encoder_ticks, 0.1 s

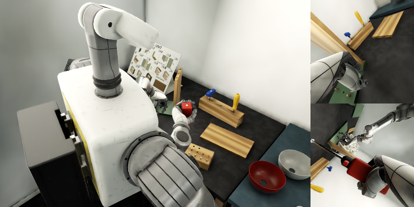R joints 25 15 -74 114 -48 -41 -13, 470 163 1063, 98 20 -5, -19 98 8, 0, tips 17 39 130, 24 56 131, 6 48 129, -11 56 129. L joints -3 68 -33 109 29 -36 41, 490 468 819, -2 1 -100, -99 13 2, 5, tips 16 -35 134, 17 -66 135, 7 -47 80, -11 -43 71. Torso joints 823. Base. Camera -93 -474 1736, 40 68 -61, 87 -50 0
2330,2224,1201,3349,1501,1583,1895,0,17,39,130,24,56,131,6,48,129,-11,56,129,2014,2821,1667,3292,2377,1638,2517,5,16,-35,134,17,-66,135,7,-47,80,-11,-43,71,823,0,0,2048

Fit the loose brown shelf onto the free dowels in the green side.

2283,2280,1193,3425,1452,1589,1905,0,10,60,123,22,44,126,6,46,129,-11,54,129,2033,2731,1671,3324,2280,1516,2587,6,15,-35,134,16,-67,136,7,-47,80,-11,-44,71,823,0,0,2048
